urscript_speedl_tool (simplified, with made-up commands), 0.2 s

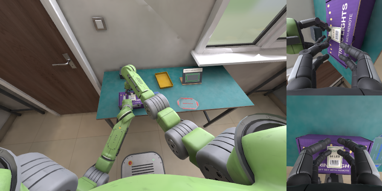R -98 703 522, -2 99 12, 98 0 19, 16, tips 19 -16 146, 18 16 146, -18 16 147, -18 -16 147. L -116 672 415, -9 61 78, 8 79 -61, 28, tips 19 22 147, 18 -22 147, -18 -22 147, -18 22 147. Base. Camera 799, 0 83 56, 100 0 0

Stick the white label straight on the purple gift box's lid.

right: speedl(in_tool([-0.035, -0.005, -0.046, 0.00, 0.00, 0.00]), a=5)
right: rq_move(222)
right: set_thumb([0.000, 0.000, 0.000])
right: set_index([0.000, 0.000, 0.000])
right: set_middle([0.000, 0.000, 0.000])
right: set_ring([0.000, 0.000, 0.000])
left: speedl(in_tool([-0.214, -0.047, 0.017, -0.33, 0.02, -0.01]), a=5)
left: rq_move(198)
left: set_thumb([0.000, 0.000, 0.000])
left: set_index([0.000, 0.000, 0.000])
left: set_middle([0.000, 0.000, 0.000])
left: set_ring([0.000, 0.000, 0.000])
set_base([0.000, 0.000, 0.00])
